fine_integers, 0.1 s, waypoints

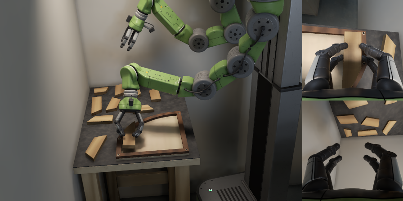R 523 -321 279, 51 -9 -85, 19 98 0, 60, tips 18 -38 147, 18 38 147, -18 38 147, -18 -38 147. L 600 144 64, 20 57 -80, 98 -16 13, 26, tips 18 23 144, 18 -19 144, -18 -30 146, -18 30 146. Base. Camera 715 1393 910, -15 -86 -49, -98 20 -6
52337,-32135,27923,2445,25822,-632,6041,1842,-3848,14667,1842,3793,14674,-1842,3792,14674,-1842,-3789,14673,60013,14413,6381,-20370,-17993,-7912,2601,1842,2334,14416,1842,-1867,14401,-1842,-3013,14627,-1842,3005,14641,0,0,0

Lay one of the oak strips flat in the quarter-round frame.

52329,-32203,27922,2447,25827,-630,6069,1842,-3839,14667,1842,3782,14681,-1842,3782,14681,-1842,-3782,14681,60013,14413,4881,-20299,-18062,-7823,0,1842,-73,13353,1842,1303,12648,-1842,1755,12030,-1842,-1784,12045,14,12,0
